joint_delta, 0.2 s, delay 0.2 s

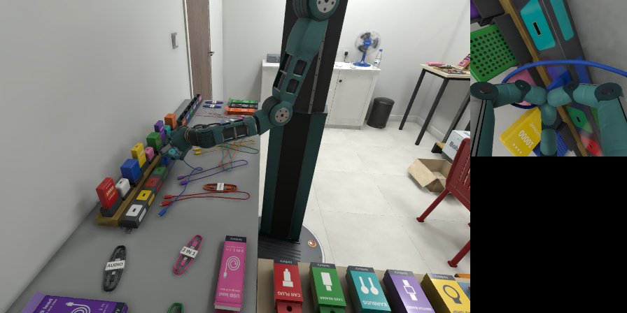R joints 58 9 73 -79 -57 -54, 223 -490 61, 7 -71 -70, 73 51 -45, 3, tips 0 -11 135, 7 4 134, -9 5 135. Torso joints 811. Base. Camera 958 8 580, -82 -23 -53, -28 96 1

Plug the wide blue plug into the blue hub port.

R495483538513490478514t500491501i508505502m495503501 B500500500
